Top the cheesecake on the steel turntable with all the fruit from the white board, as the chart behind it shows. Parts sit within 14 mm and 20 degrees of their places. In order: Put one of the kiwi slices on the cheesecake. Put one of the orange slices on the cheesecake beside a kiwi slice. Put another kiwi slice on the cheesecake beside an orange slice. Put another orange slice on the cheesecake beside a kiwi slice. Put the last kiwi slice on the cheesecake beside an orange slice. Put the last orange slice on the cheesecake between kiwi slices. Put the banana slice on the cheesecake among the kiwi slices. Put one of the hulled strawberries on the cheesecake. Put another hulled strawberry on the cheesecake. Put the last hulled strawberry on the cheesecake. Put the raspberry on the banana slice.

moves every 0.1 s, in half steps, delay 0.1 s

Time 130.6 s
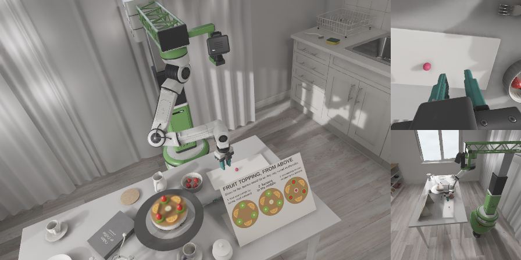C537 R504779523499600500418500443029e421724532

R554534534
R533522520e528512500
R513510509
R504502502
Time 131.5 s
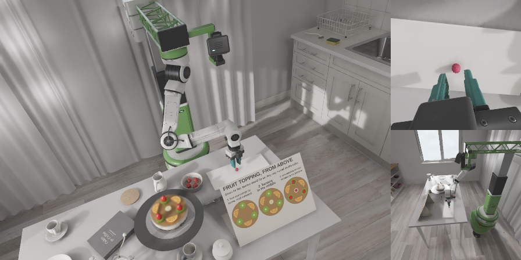C537 R514787530500600500418500443029e429728533

R498546500500500500497
R500538500
R500524500
R500512502500500500496
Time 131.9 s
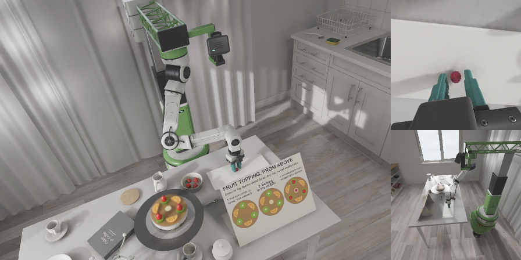C537 R514796530500600500418500443026e429729535

hold
R500500500500500500497
hold
R500498500500500500497
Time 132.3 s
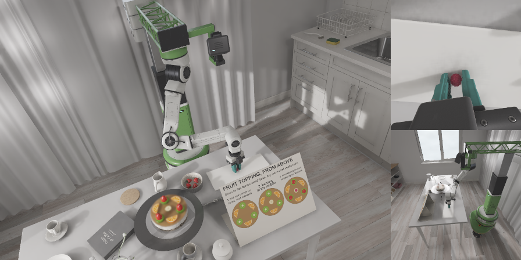C537 R514796530500600500418500443022e429729535

hold
R500498500500500500497
hold
hold
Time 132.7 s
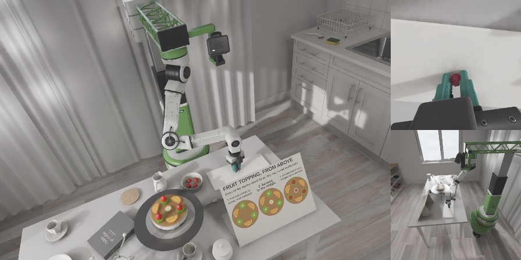C537 R514796530500600501418500443017e429729535

hold
R500492500500500500497
R500480500500500500496
R500462500500500500509
R500450500
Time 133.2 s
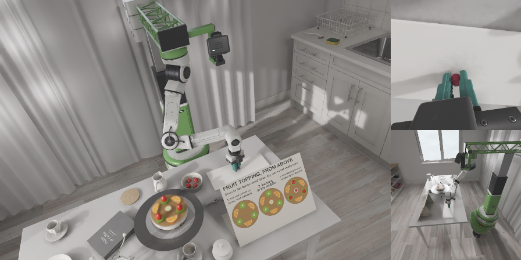C537 R514791530500600500418500443016e429729534

R498450500
R500460500
R500478500
R500492500
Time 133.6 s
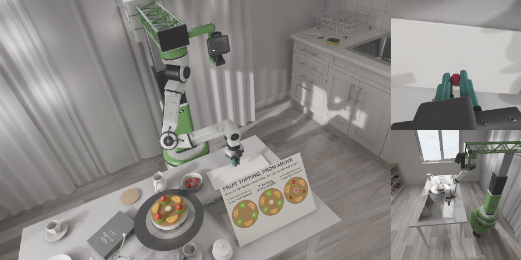C537 R514784530500600501418500443016e429728533

hold
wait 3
R492492493
R481484485
R462472467
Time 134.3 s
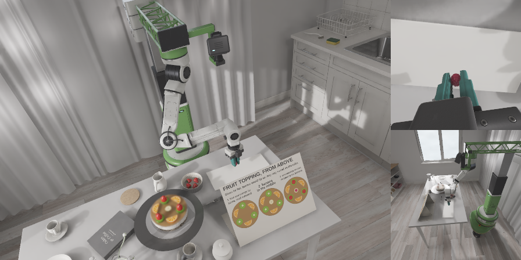C537 R512782529500600500418500443016e427727533

R443464454e447466486
R424460439e431454487
R413458428
R407458423
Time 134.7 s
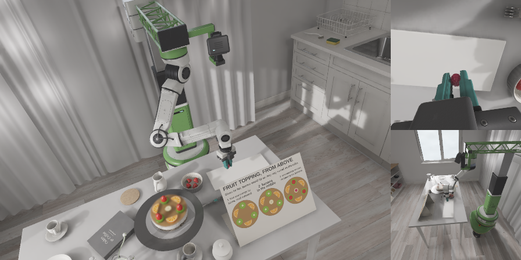C537 R498774516500600500418500443016e413718530

R405462421
R405466421
R405468421
R403470421
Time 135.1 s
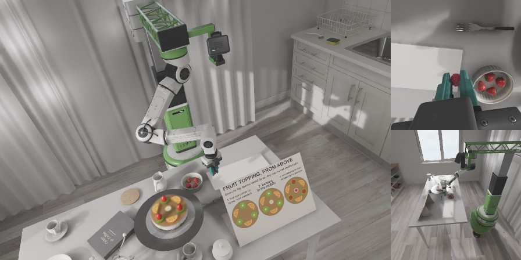C537 R478767499500600501418501443016e399708532

R403472419e450448505
R403474419
R403474419
R403478419
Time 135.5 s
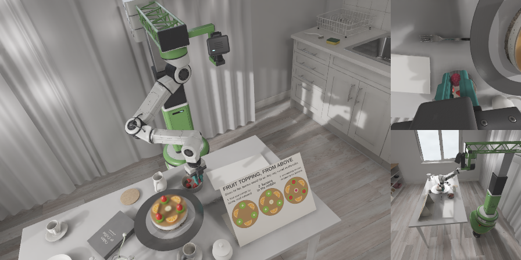C537 R458761482500600501418501443016e390698533

R403480419
R403482421e482460493
R407484423e489462489
R417490430e497472486
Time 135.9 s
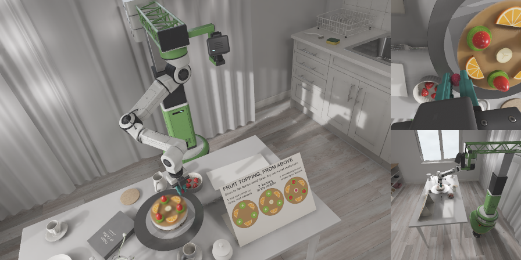C537 R436757463501600501418501443016e386690532

R428498439e501482488
R441506452498500502500e505490486
R456516465e507498490
R477530480e510510495
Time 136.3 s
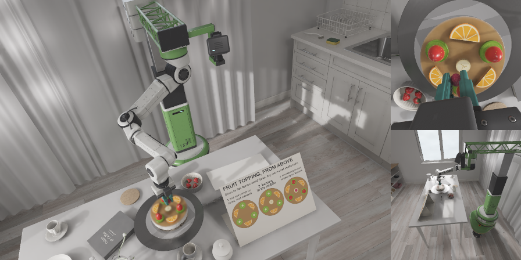C537 R426759453500600501418500443016e387688529

R492540493e510518499
R500536500
R500522502500500500512
R500510500
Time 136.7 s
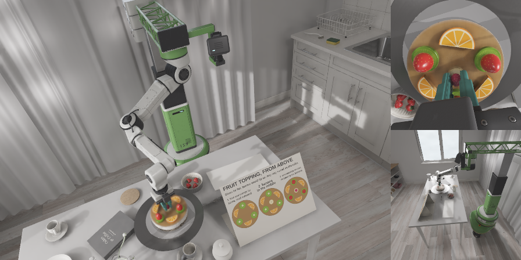C537 R425766453500600501418500443016e389691529

hold
hold
R500498502
hold
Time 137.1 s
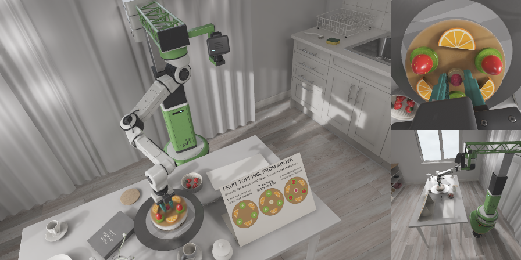C537 R425766453500600501418500443028e389691529

hold
hold
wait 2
R500486500
R500470500
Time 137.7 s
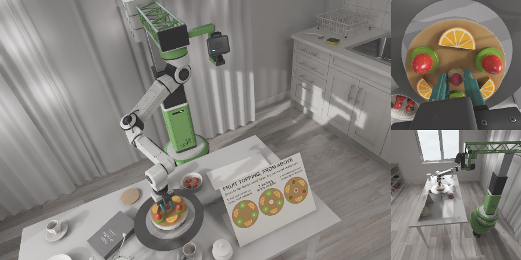C537 R425766453500600501418500443028e389691529

R496448506
R491428513500500500540
R482406525500500500540e463450519
R478392535500500500540e456442527
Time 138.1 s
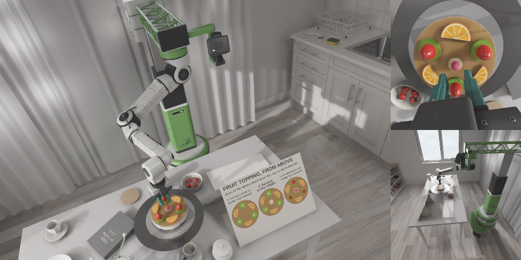C537 R423751455500600500418500443028e383684531

R475394538502500500540e460446529
R478408535502500500540e468454526
R484434525502500500540
R491458515500500500540
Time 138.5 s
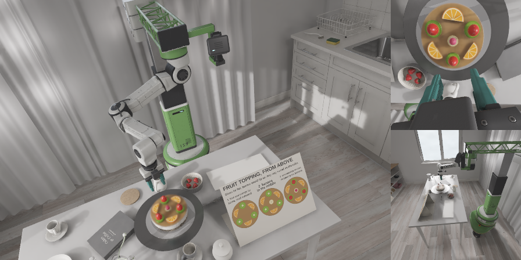C537 R419732462500600500418500443058e376675537

R495480508500500500536
hold
hold
hold
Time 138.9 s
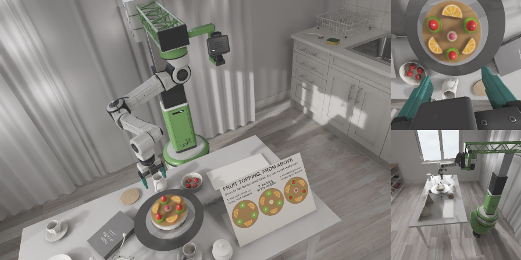C537 R418730463500600500418500443094e375673538

hold
hold
hold
hold
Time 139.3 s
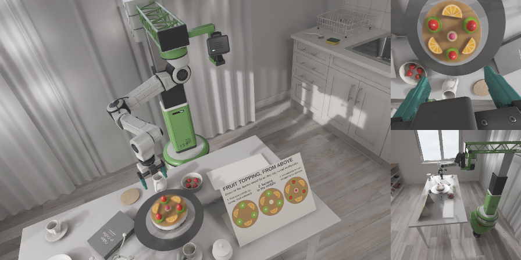C537 R418730463500600500418500443094e375673538

hold
hold
hold
hold
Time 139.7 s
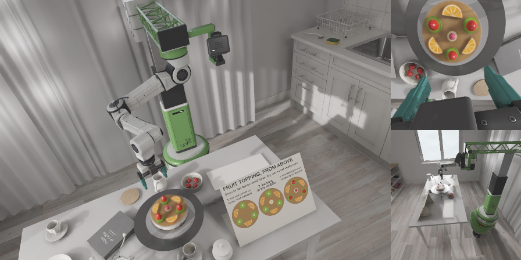C537 R418730463500600500418500443094e375673538

done
